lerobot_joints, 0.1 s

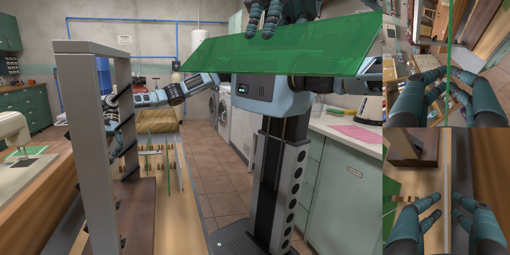R joints 56 30 -42 50 81 -76 22, 636 -219 83, 19 54 -82, 94 -33 1, 17, tips 19 -17 131, 19 17 131, -19 17 131, -19 -16 131. L joints 82 85 -33 127 -93 90 -134, 442 324 473, 77 -5 -64, -64 -10 -76, 0, tips 19 10 129, 19 -4 129, -19 -4 130, -19 9 130. Torso joints 711. Base. Camera 711 578 431, -46 -83 -31, -87 49 0
{"right_j1.pos": 55.9, "right_j2.pos": 29.6, "right_j3.pos": -41.5, "right_j4.pos": 50.1, "right_j5.pos": 80.9, "right_j6.pos": -76.0, "right_j7.pos": 22.5, "right_grip.pos": 15, "right_thumb_x.pos": 18.6, "right_thumb_y.pos": -16.8, "right_thumb_z.pos": 131.3, "right_index_x.pos": 18.6, "right_index_y.pos": 16.5, "right_index_z.pos": 131.2, "right_middle_x.pos": -18.6, "right_middle_y.pos": 16.5, "right_middle_z.pos": 131.2, "right_ring_x.pos": -18.6, "right_ring_y.pos": -16.5, "right_ring_z.pos": 131.1, "left_j1.pos": 82.0, "left_j2.pos": 84.5, "left_j3.pos": -33.0, "left_j4.pos": 127.3, "left_j5.pos": -92.5, "left_j6.pos": 90.0, "left_j7.pos": -133.9, "left_grip.pos": 0, "left_thumb_x.pos": 18.5, "left_thumb_y.pos": 10.3, "left_thumb_z.pos": 128.6, "left_index_x.pos": 18.6, "left_index_y.pos": -3.6, "left_index_z.pos": 129.0, "left_middle_x.pos": -18.6, "left_middle_y.pos": -4.5, "left_middle_z.pos": 129.5, "left_ring_x.pos": -18.6, "left_ring_y.pos": 9.4, "left_ring_z.pos": 130.1, "t1.pos": 710.5, "forward.pos": 0.0, "left.pos": 0.0, "turn_left.pos": 0.0}

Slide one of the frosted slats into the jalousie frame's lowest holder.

{"right_j1.pos": 55.8, "right_j2.pos": 29.7, "right_j3.pos": -41.5, "right_j4.pos": 50.2, "right_j5.pos": 80.9, "right_j6.pos": -76.0, "right_j7.pos": 22.5, "right_grip.pos": 15, "right_thumb_x.pos": 18.6, "right_thumb_y.pos": -16.7, "right_thumb_z.pos": 131.3, "right_index_x.pos": 18.6, "right_index_y.pos": 16.4, "right_index_z.pos": 131.2, "right_middle_x.pos": -18.6, "right_middle_y.pos": 16.4, "right_middle_z.pos": 131.2, "right_ring_x.pos": -18.6, "right_ring_y.pos": -16.4, "right_ring_z.pos": 131.2, "left_j1.pos": 82.1, "left_j2.pos": 84.5, "left_j3.pos": -32.9, "left_j4.pos": 127.4, "left_j5.pos": -92.6, "left_j6.pos": 90.1, "left_j7.pos": -133.7, "left_grip.pos": 0, "left_thumb_x.pos": 18.5, "left_thumb_y.pos": -17.7, "left_thumb_z.pos": 110.5, "left_index_x.pos": 18.6, "left_index_y.pos": 35.9, "left_index_z.pos": 89.9, "left_middle_x.pos": -18.6, "left_middle_y.pos": 36.5, "left_middle_z.pos": 89.1, "left_ring_x.pos": -18.6, "left_ring_y.pos": -33.6, "left_ring_z.pos": 90.1, "t1.pos": 710.7, "forward.pos": 0.0, "left.pos": 0.0, "turn_left.pos": 0.0}
